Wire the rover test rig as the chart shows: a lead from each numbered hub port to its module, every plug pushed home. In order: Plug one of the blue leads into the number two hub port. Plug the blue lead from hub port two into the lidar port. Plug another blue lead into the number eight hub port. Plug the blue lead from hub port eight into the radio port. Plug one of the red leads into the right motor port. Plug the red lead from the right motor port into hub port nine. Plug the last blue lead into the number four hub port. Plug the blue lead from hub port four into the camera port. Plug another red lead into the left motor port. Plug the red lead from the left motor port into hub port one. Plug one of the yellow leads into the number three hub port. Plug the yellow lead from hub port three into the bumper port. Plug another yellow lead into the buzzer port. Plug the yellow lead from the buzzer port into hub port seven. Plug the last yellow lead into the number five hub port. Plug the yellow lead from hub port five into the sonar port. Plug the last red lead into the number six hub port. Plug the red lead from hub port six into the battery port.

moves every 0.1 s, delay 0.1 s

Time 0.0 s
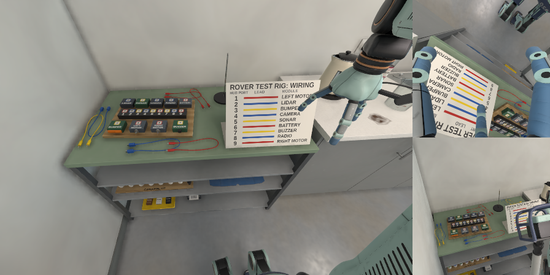C547 R590574336500600501402500481142t500418647i571541647m429541647e553509256

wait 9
Rt500501500i499500500m501500500
R500499500t500512500i490494500m510494500
R500498500
Rt500511500i491495500m509495500
Rt500507499i491495499m509495499
Rt500506500i491495500m509495500
Rt500505500i491495500m509495500
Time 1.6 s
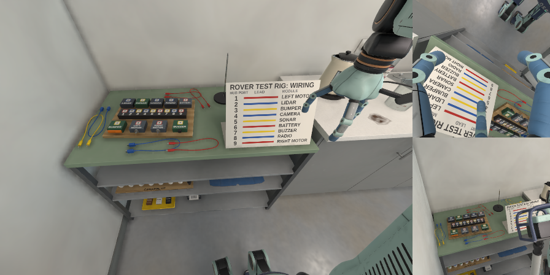C547 R590574336500600501402500481117t500433647i557533647m443533647e553509256

Rt500506500i490494500m510494500
Rt500507500i490494500m510494500
Rt500508500i490494500m510494500
Rt500508500i490494499m510494499
R500496500t500508500i490494495m510494495e500496500
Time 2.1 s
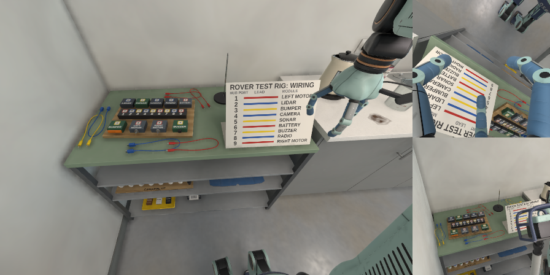C547 R590574336500600501402500481091t500442647i544526647m456526647e553509256

R500488500t500508500i490494491m510494491e500489500
R500481501t500508500i489494487m511494487e500482500
R500476501t500511495i490494490m510494490e501479500
R500473501t500512491i490495494m510495494e500478499
R500477500t500512489i491495498m509495498e500478499
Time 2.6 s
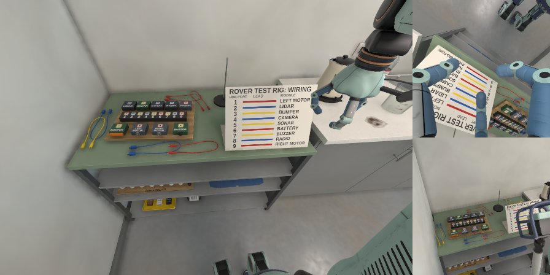C547 R590572336500600501402500481054t500457645i527515634m473515634e554507257

R500479500t500513490i495497499m505497499e500478499
R500479501501500500500t500510494i495497500m505497500e500477499
R500481501t500507497i496497500m504497500e501477499
R500481500t500505499e501477500
R500484499499500500500t500505500e501476500
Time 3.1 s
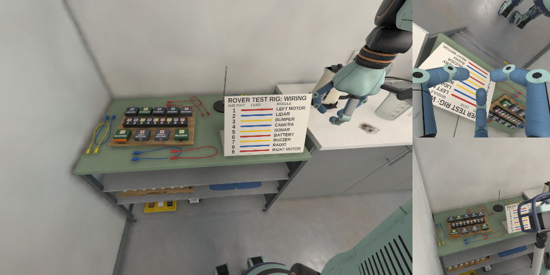C547 R589572337500600502402500481030t500473633i518511633m482511633e554507257

R500493499t500505500e501480501
Rt500503499i498499499m502499499
Rt500506497i493496496m507496496
Rt500501499i498499499m502499499
Rt500505498i494497497m506497497
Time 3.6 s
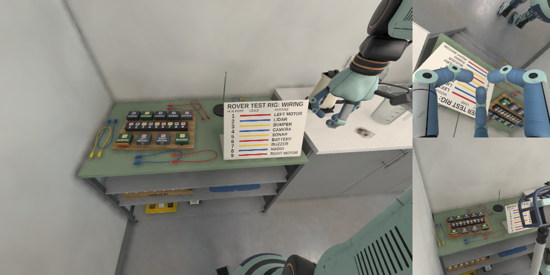C547 R589575337500600501402500481019t500480631i514508631m486508631e554508257

R500499501t500500502i503502502m497502502
hold
B502503499
B505507499
B508511498
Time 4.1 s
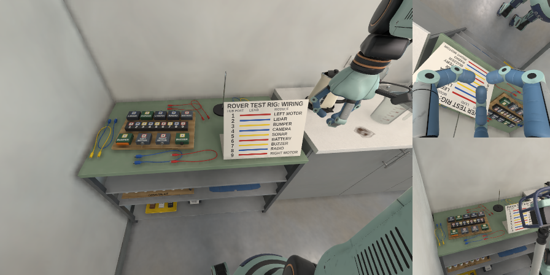C547 R589575337499600501402500481020t500481633i515509632m485509632e553508258

B510515497
B512518496
B514521496
B516524496
B518526495
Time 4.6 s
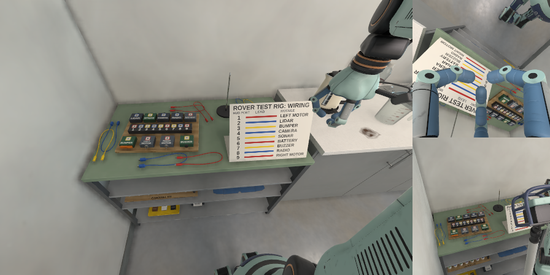C547 R589575337499600501402500481021t500481633i516509632m484509632e552508258

B520529494
B521532494
B522534494
B524535493
B525535493
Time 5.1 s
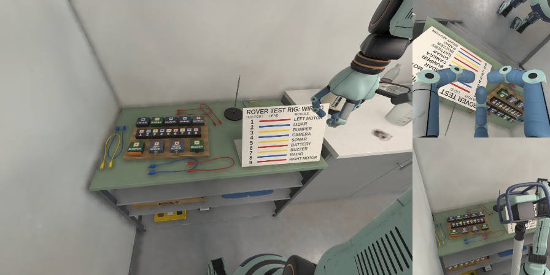C547 R589575337499600501402500481021t500481633i516509632m484509632e554508258

B525536493
B525537493
B525538493
B525537493
B525537493
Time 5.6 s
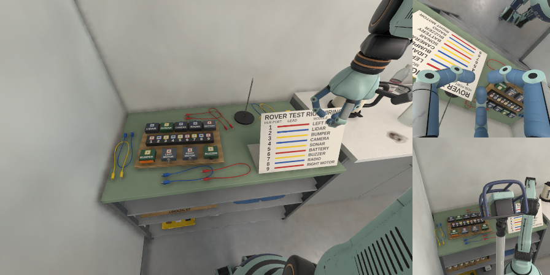C547 R589575337499600501402500481021t500481633i516509632m484509632e552507259

B525536493
B524535493
B522533493
B521531494
B519528495
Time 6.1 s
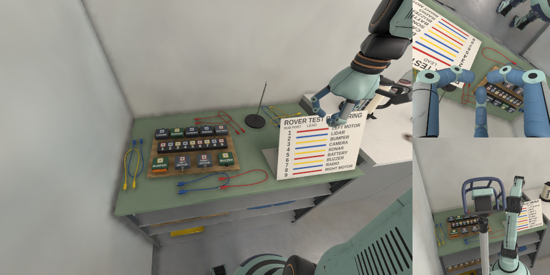C547 R589575337500600501402500481021t500481633i516509632m484509632e554507257

B517525495
B515522495
B513520496
B511516497
B509513498
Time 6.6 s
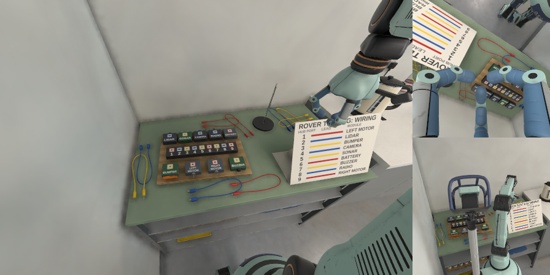C547 R589575337500600501402500481021t500481633i516509632m484509632e553507258

B507509498
B504505499
hold
hold
hold
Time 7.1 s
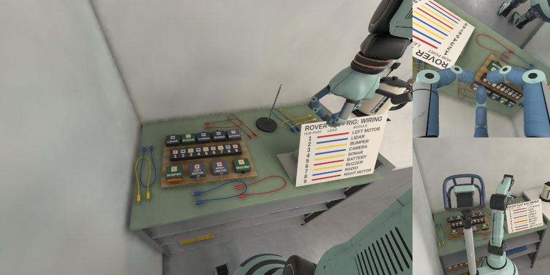C547 R589575337500600501402500481021t500481633i516509632m484509632e554507257

hold
hold
R477511509500493499500
R455522518500486499500
R447525521500485499500
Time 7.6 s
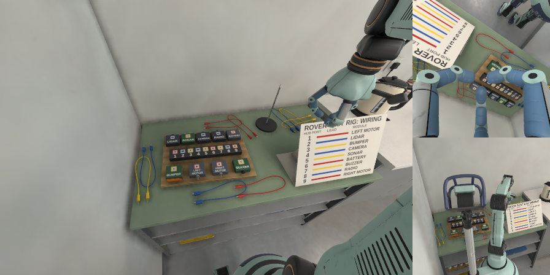C547 R582578340500600501404500474021t500481633i516509632m484509632e553508258

R448525520501485499500
R447526520501484499500
R446526519501484499500
R446526519502484500500
R446526518502484500500
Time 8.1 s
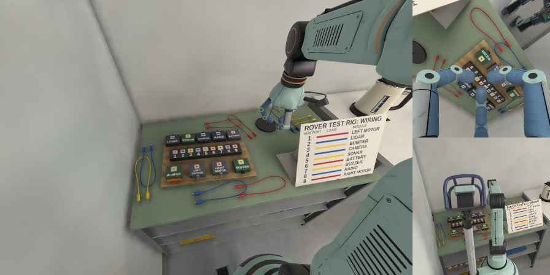C547 R556591349503600501414503450021t500481633i516509632m484509632e551509264

R446526518503484499500
R446527517503485499500
R446527516503485499500
R446526516503485500500
R447526516504485500500
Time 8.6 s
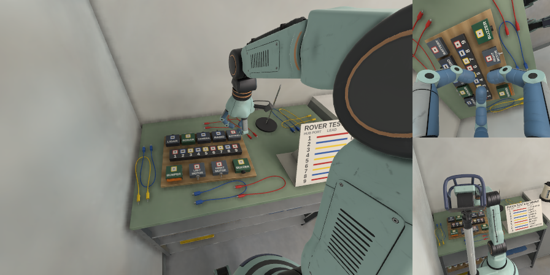C547 R526605359505600506432508427021t500481633i516509632m484509632e544513276

R446528515504484499500
R446528514504485499500
R446527514505485500500
R446527513505485500500
R445528513505485499500
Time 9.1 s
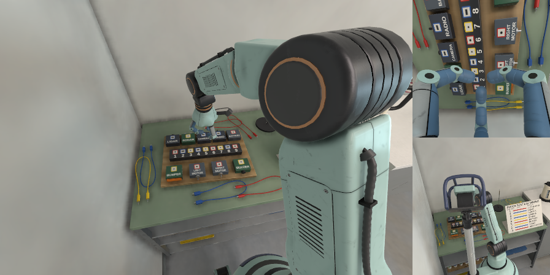C547 R494622367504599515459515410021t500481633i516509632m484509632e528524290

R445529513506484499500
R446529512506484500500
R446529512506485500500
R447528511507485500500
R446529511508485500500
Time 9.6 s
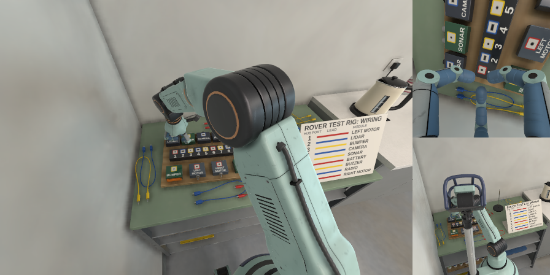C547 R467636373502597524484524404021t500481633i516509632m484509632e514535297

R445529510508485500500
R446529510508485500500
R447530509508484500500
R446531509509484500500
R450528508509485501500
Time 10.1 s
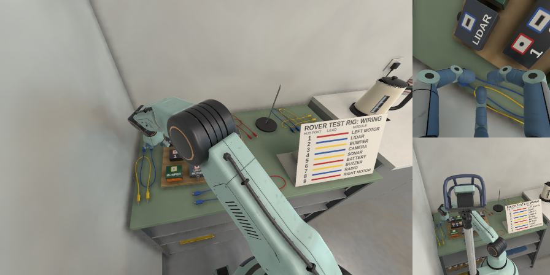C547 R437652378494593536512536408021t500481633i516509632m484509632e497555301

R469518505506491501500
R490505502
R499500501501499501500
hold
hold
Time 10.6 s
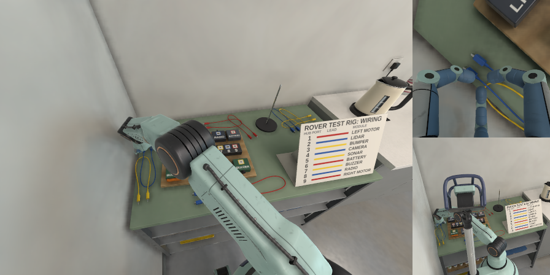C547 R423660380488590542524544413021t500481633i516509632m484509632e489566302

R500510504501506500500
R499519508502512501500
R498524510503513501500
R499522510503512500500
R500518507502508500500
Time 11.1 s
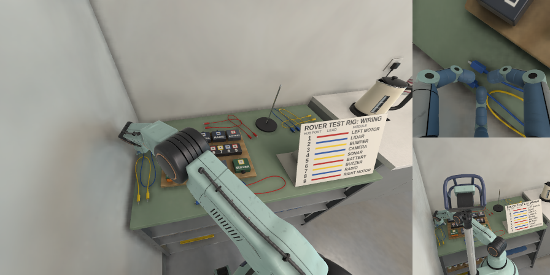C547 R423668384495589546510546412021t500481633i516509632m484509632e486578303

R500514504
R500510503
R500507501
R500504500
R500504500
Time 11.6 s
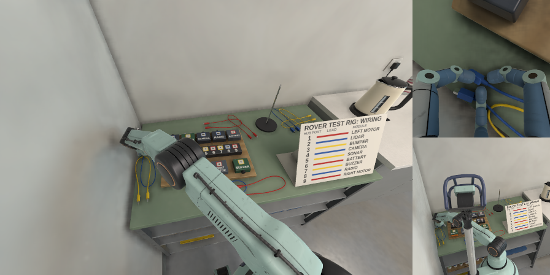C547 R423673386497588547505547412021t500481632i516509632m484509632e485583304

Rm499501501
hold
Rt500505501i496498501m504499501
R500505500t500505500i496498500m504498500
Ri496498500m504498500
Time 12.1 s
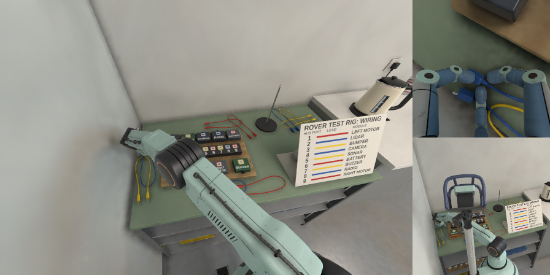C547 R423673386496588547505548412021t500481632i516509633m484509632e485583304

Rt500504500i495497500m505497500
Rt500504500
Ri496497500m500501500
Rt500505500i495497499m499501499
Ri499500499
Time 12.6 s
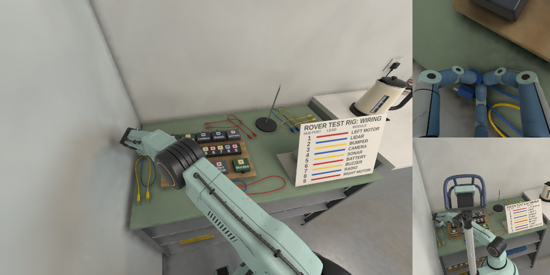C547 R423673386496588548505548412012t500484632i510505634m488506633e485583304

hold
Rt500504500
hold
R500503499
R500499499t500502499i496497497m504498498
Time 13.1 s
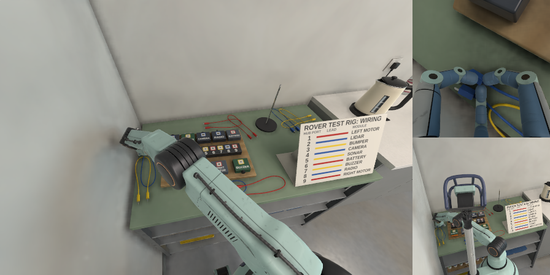C547 R423673386496588548505548412011t500486632i510506633m487507632e485583304

R500494500t500504497i491495494m508496495
R500486500t500507495i488493491m511494492
R501474500m509495494
R501469499t500505498i492496495
R500478500t500502503i498500503m502500503
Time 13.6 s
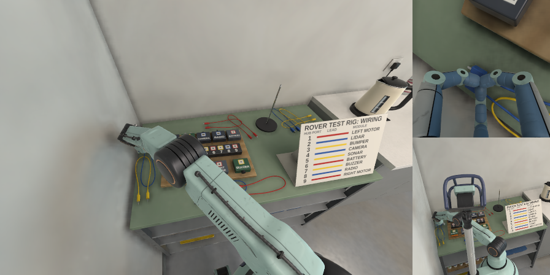C547 R423664386497588547505547412000t500490630i505501629m492504629e486576303

hold
Rt500503502m503500502
Rt500505500m504498500
Rt500502498i497498498m503499498
Rt500503498i495497497m504498497
R500500500t500504497
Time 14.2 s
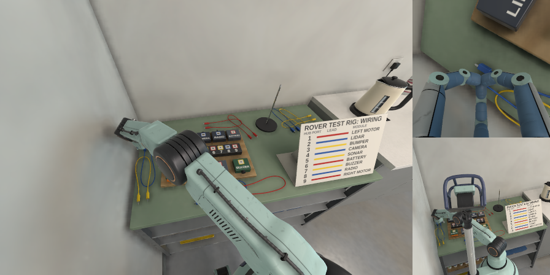C547 R423661386497588547506547412000t500491634i505503634m492504634e486575302

R500500497t500502498i497498497m503498497
R501501493t500497499i504502499m498502499
R501501489t500491499i510505499m493505499
R500500489t500490500i511506500m491505500
R500500489i509505500
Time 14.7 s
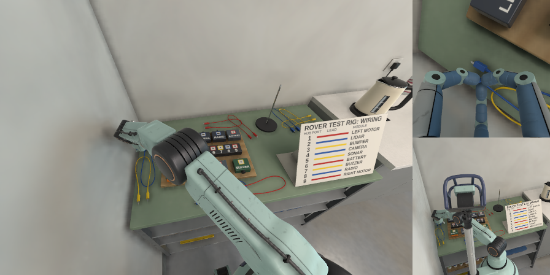C547 R423661382497588547505547412009t500486633i510505633m489507632e486572301

R500501489
R500501492
hold
hold
R501500501499499500500
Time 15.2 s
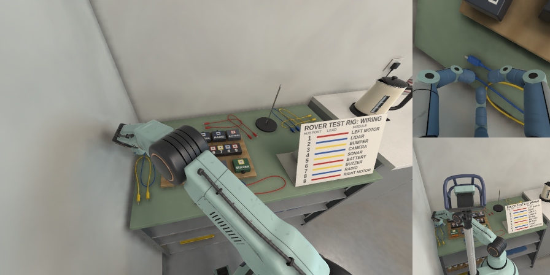C547 R423661378497588547506547412022t500481633i517509633m483509633e486568299

R505498504496495499500
R508496507493491498500
R504495506492488499500
R497495503492488500500
R496497501495493500500
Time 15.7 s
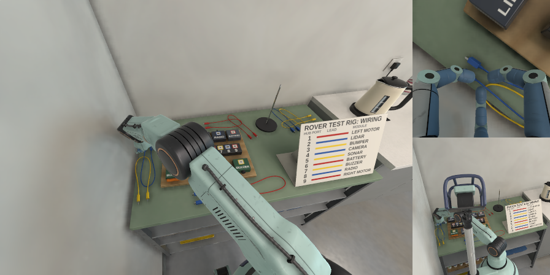C547 R425659381492593536521537410022t500481633i517509633m483509633e489569303

hold
R500500500
hold
R499502501501500500500
R498510505504501501500
R497519509506502501500
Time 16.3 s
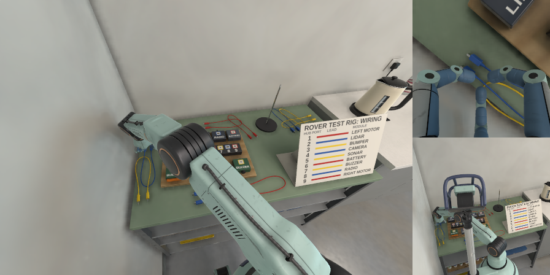C547 R424661382491592537522538410022t500481633i517509633m483509633e489571304

R496523511508503502500
R495523510508503502500
R497519507
R499514504
R500510502501500500500
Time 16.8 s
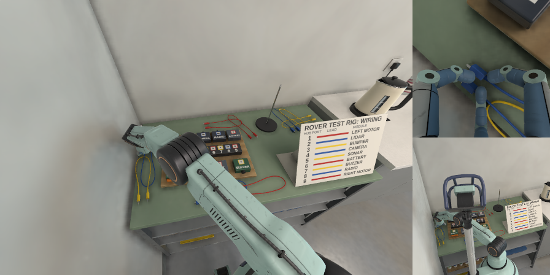C547 R422672386491589545518546413022t500481633i517509633m483509633e487580305

R500507501
R500505500
Rm500501500
hold
hold
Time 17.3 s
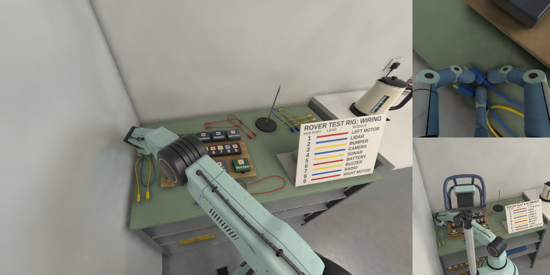C547 R422673387490588546518547414022t500481633i517509633m483509632e486581305

hold
R500504500t500505500i495498500m504498500
R500505500
Ri495498500m504498500
Rt500504500i495497500m504498500
Rt500504500i496497500m504498500
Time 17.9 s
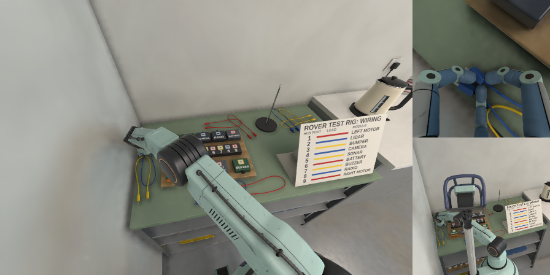C547 R422673387490588547518548414016t500482633i512508633m487507632e486581305

Rt500499500i500499499m504498500
Ri500500499m504498500
Rt500502499i496498497m502499498
Rt500506498i492496495m506497495
Rt500509496i488493492m509495492
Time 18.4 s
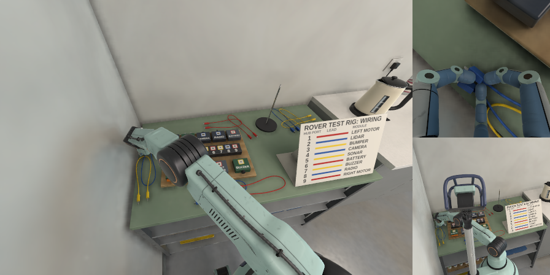C547 R422673387490588547518548414013t500481632i512507633m490505633e486581305

R501501500t500509496i487493491m510494492
R500497500
R500491501m510496493
R500485500t500502501i490496493m509497494
R500475500t500500502i493498497m507499497
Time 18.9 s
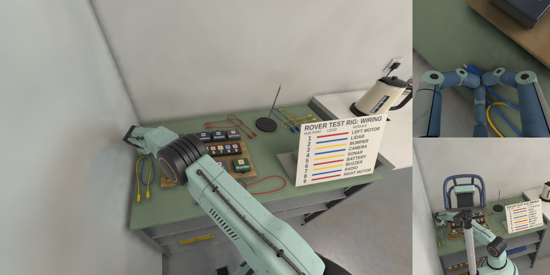C547 R422671387490588546518547414003t500490628i508503631m491502631e487579304

R500468500
R500478499t500500501i492498496m508499496
Rt500501500i492497495
Rm509498495
hold
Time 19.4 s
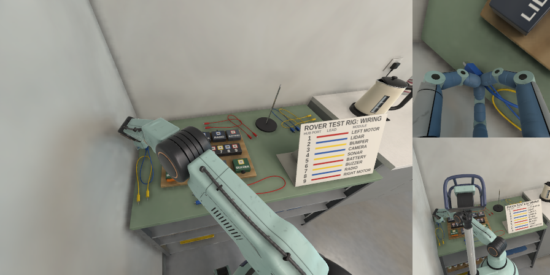C547 R422661386490588546518547414002t500490629i508502632m491502632e488573303

Rt500492507
Rt500488508i493498496m507499496
Rt500488508
Rt500487507i492499495
Rt500487506
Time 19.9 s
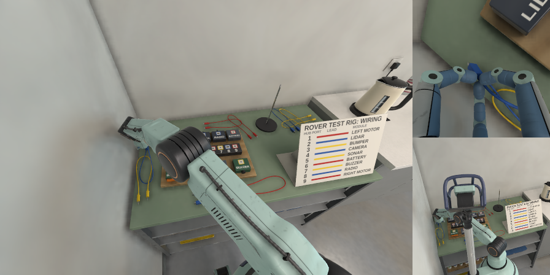C547 R422661386491588546518547414007t500482635i508501632m492501632e488573303

Rt500489504
Rt500492501
Rt500494500
hold
hold
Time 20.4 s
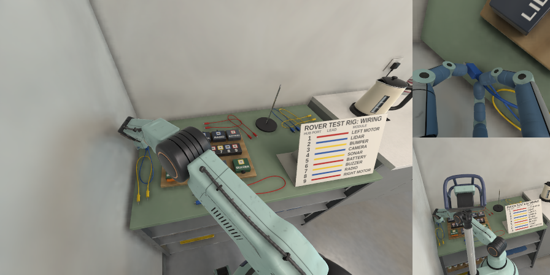C547 R422661386491588546518547414018t500466641i508501632m492501632e488573303

Rt500496499
Rt500511498
hold
Rt500511498
Rt500510498
Rt500510497
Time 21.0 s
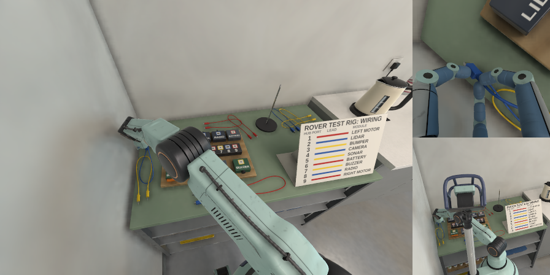C547 R422661386490588546518547414012t500475639i508501632m492501632e488573303

Rt500510498
Rt500511496
hold
hold
Rt500502500
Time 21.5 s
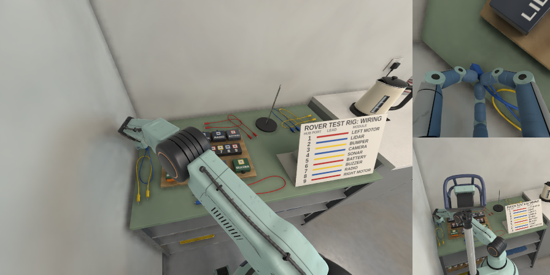C547 R422661386490588546518547414005t500486637i508503633m491503632e488573303

Rt500503498
R502496499499501500500
R510478491497504501500
R519458482495507502500
R523448477494509502500
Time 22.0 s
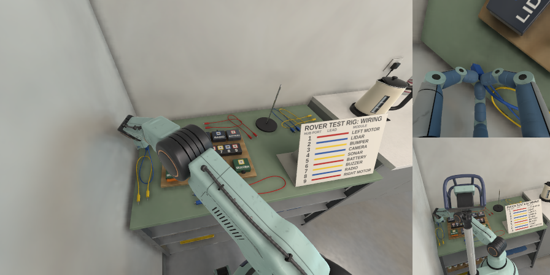C547 R424657385491589545516546412005t500486636i508503633m491503633e490568302

R524447477494509502500
R522447479494508503500
R522447482495509504500
R520444487496509504500
R518441491497508505500
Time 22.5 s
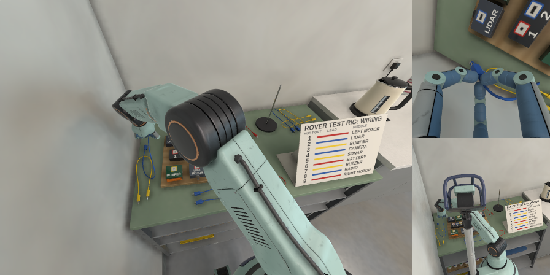C547 R437625373492592537497537407005t500486636i508503633m491503633e504538292

R516441494498508506500
R515439496498508506500
R514441497498508506500
R513441498499507507500
R514440497500507507500
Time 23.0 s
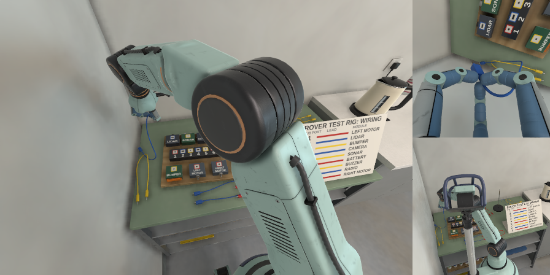C547 R446592370486592536479533408005t500486636i508503633m491503633e516525284

R515440495500507508500
R516442491499507508500
R518446485498507507500
R521457473496506506500
R523470460493505505500
